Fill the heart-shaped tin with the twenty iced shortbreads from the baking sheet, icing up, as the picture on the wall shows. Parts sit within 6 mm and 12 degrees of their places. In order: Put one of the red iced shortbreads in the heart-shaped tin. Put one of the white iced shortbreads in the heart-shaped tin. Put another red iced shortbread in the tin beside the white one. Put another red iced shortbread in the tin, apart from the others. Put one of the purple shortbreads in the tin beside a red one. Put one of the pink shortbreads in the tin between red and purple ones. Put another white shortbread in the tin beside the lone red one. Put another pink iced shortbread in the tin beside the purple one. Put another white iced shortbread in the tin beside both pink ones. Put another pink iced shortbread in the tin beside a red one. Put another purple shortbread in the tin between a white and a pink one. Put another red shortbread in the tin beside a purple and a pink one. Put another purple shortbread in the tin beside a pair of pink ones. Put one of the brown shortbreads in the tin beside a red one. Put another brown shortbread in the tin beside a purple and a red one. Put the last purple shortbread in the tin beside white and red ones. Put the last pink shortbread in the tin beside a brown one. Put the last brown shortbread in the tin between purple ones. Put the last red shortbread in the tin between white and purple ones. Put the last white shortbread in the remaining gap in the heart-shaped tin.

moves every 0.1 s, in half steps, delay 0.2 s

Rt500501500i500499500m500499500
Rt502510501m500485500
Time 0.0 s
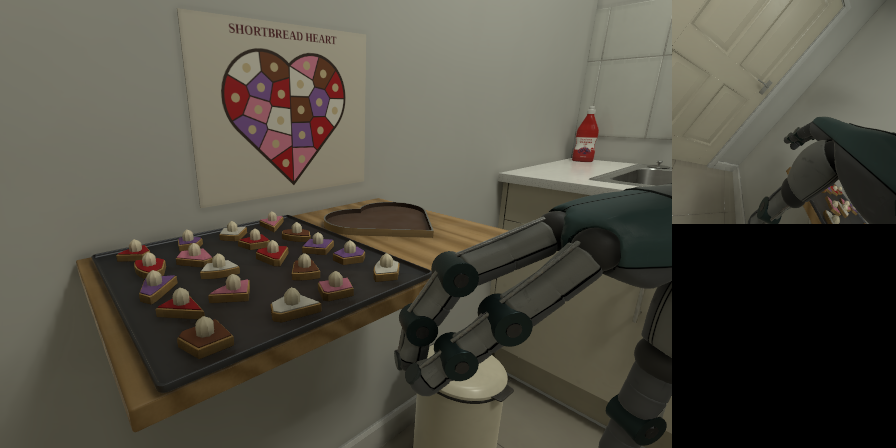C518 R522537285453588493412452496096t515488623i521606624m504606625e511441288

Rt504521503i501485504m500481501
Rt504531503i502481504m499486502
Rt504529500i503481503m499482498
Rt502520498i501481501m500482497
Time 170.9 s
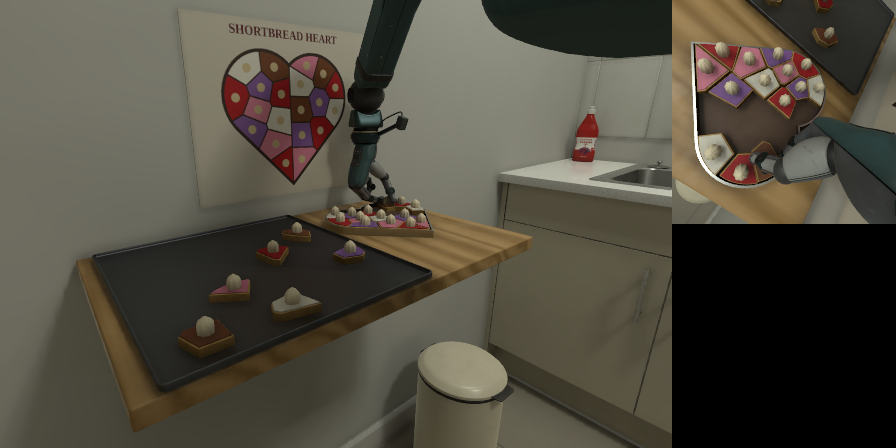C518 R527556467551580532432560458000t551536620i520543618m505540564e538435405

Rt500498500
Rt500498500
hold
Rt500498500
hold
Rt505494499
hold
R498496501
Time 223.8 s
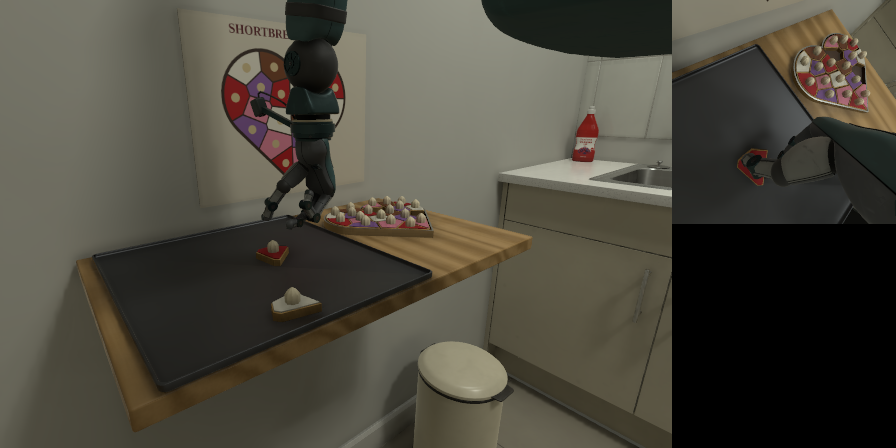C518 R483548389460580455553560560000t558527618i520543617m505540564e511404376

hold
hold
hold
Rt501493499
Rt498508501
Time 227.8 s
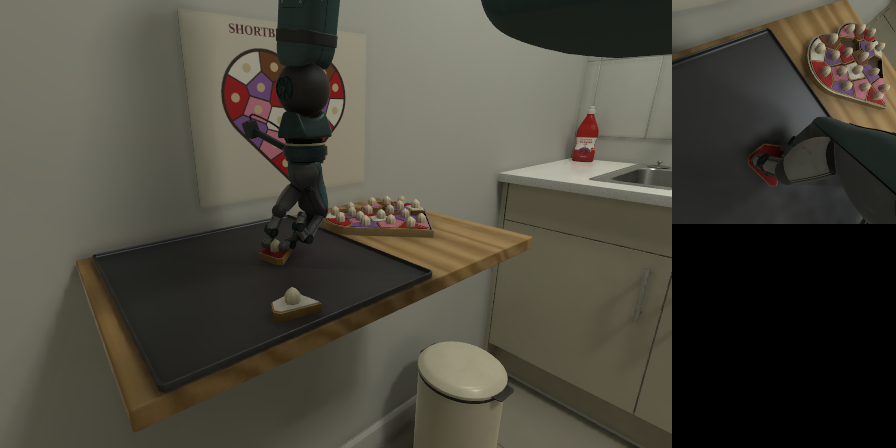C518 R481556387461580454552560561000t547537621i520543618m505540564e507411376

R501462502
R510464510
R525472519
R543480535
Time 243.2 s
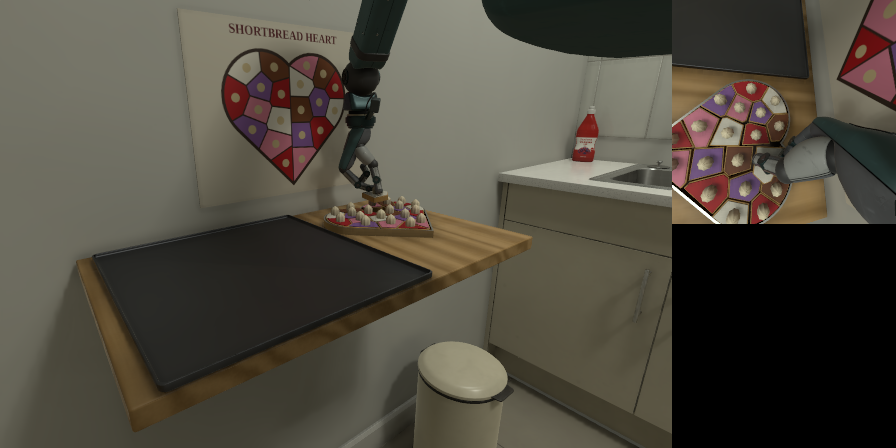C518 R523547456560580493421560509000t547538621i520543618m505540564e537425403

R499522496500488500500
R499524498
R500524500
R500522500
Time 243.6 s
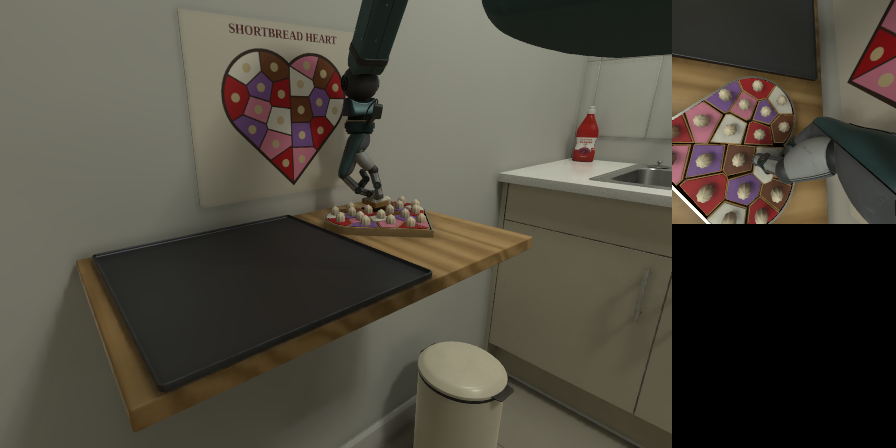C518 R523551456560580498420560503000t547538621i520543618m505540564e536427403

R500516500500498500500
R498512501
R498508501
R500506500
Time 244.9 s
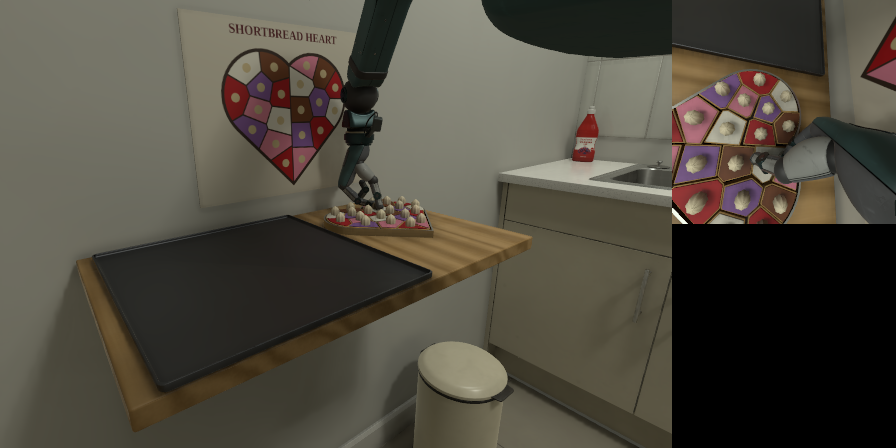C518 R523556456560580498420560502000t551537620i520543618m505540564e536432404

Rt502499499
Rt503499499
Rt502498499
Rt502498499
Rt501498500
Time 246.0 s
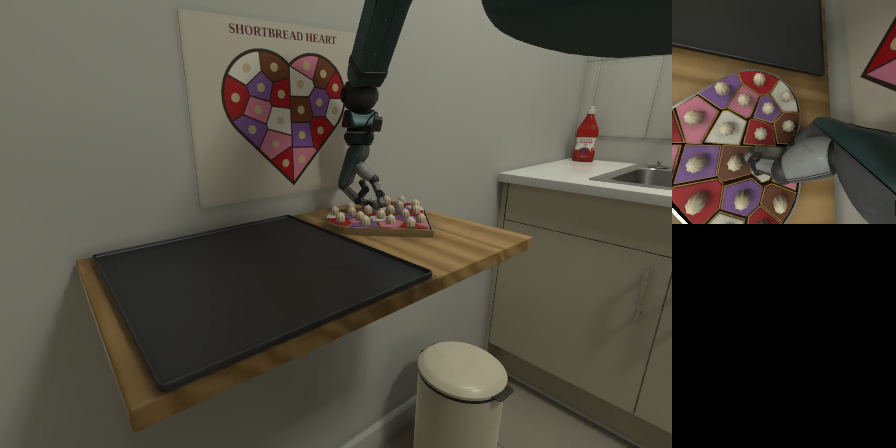C518 R523556456560580498420560502000t559531617i520543618m505540564e536432404

R500470500
R503460500
R516438508500504500500
R534416517500508500500t499500500
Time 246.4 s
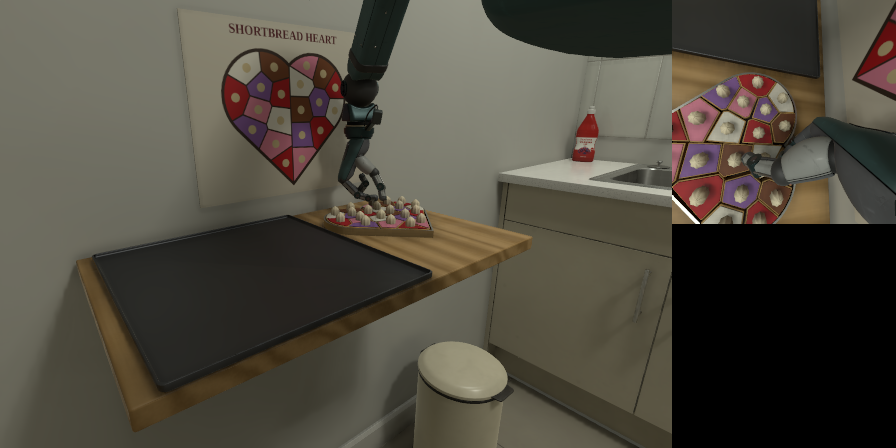C518 R522552457560580498420560502000t559528618i520543618m505540564e536429403

R562412530500514500500
R586424539500518500500
R594440546500520500500
R590452544497518500500
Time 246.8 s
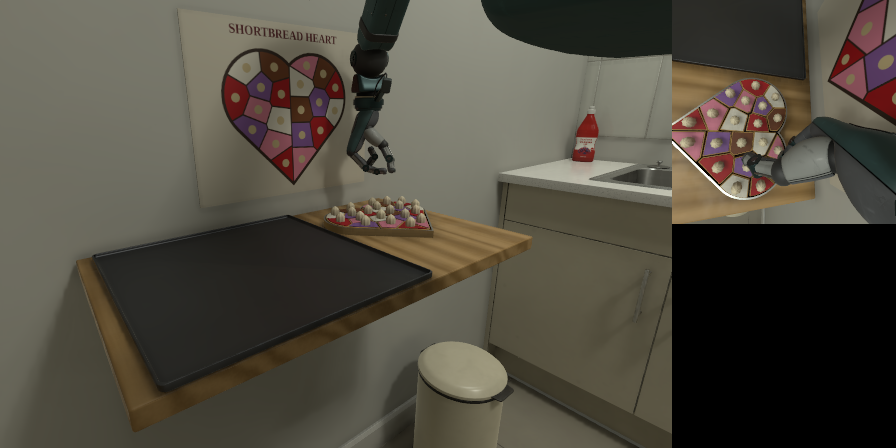C518 R530536460560580496420560507000t558528618i520544618m505540564e541417402

R567468531497514500500
R542482521500510500500
R519492511
hold
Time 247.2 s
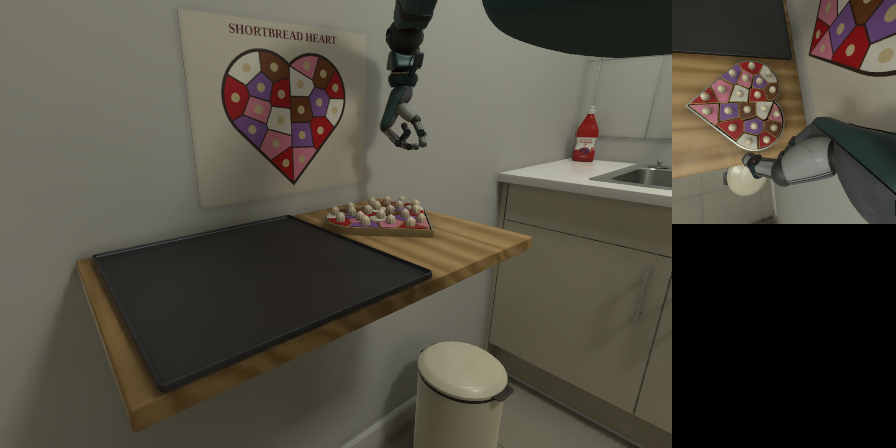C518 R547526468559580488422560516000t558528618i520544618m505540564e552414403

hold
hold
Rt473487507i501536508m500506536
Rt466473507i501549508m499549560
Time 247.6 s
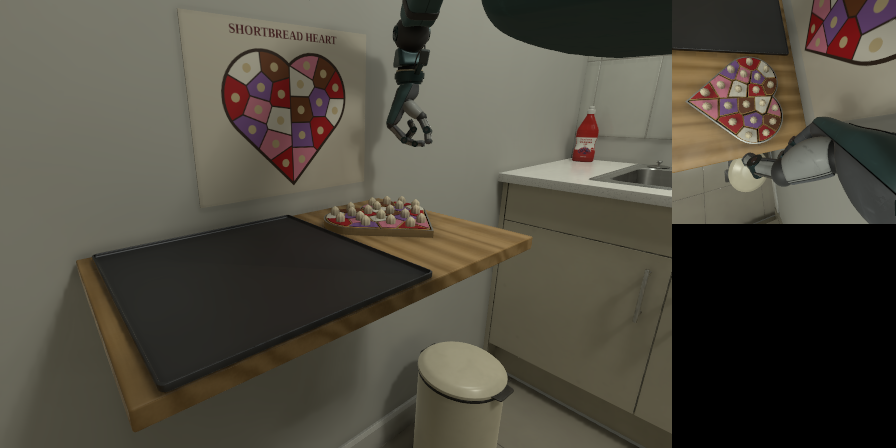C518 R550525470559580486422560518000t558528618i520544618m505540564e554414404

Rt468463502i501546505m499561552
Rt483473499i500528499m499551522
Rt490486498m500522502
Rt494495499i500506499m500513500
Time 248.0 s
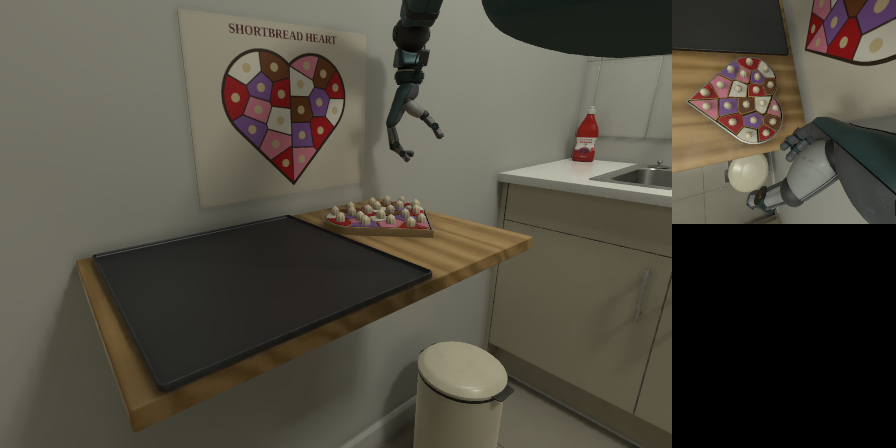C518 R550525469559580486422560518079t523497625i521594627m504588625e554414404

Ri500504499
Ri500503499
hold
hold
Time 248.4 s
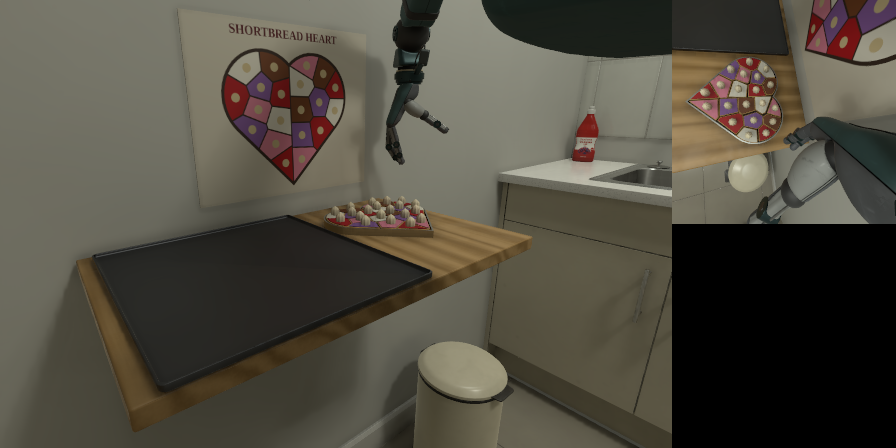C518 R550525469559580486422560518096t516488623i521604625m504605626e554414404

hold
hold
hold
hold
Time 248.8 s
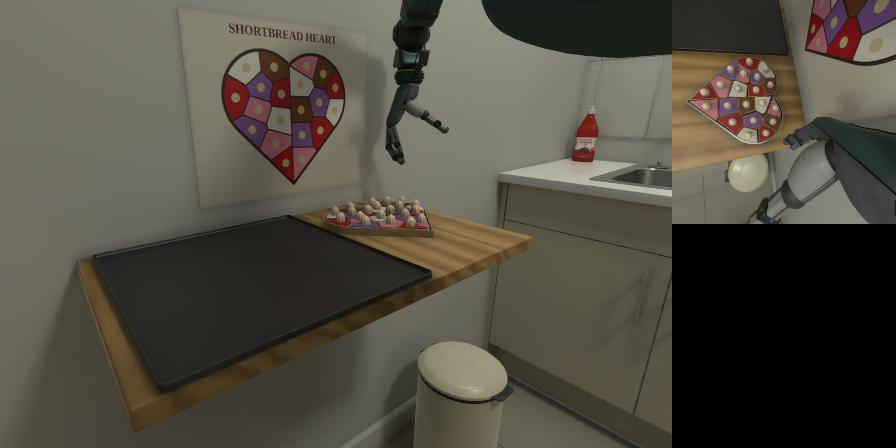C518 R550525469559580486422560518096t516488623i521603625m504606626e554414404

hold
hold
hold
hold
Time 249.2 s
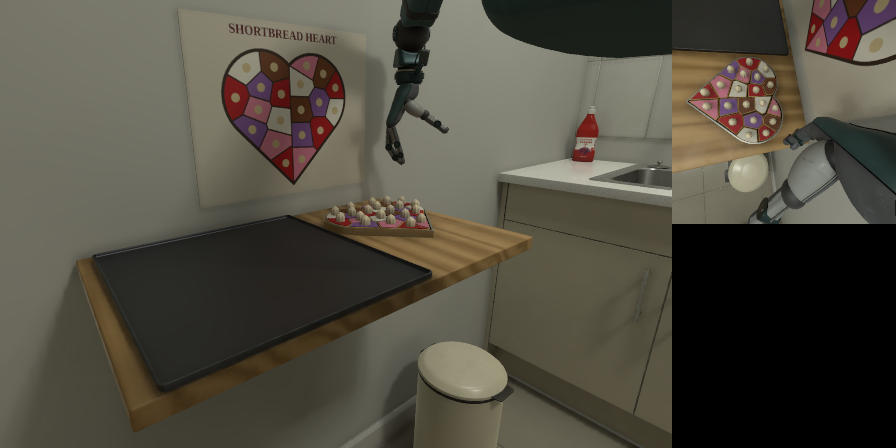C518 R550525469559580486422560518096t516488623i521603625m504606626e554414404

done
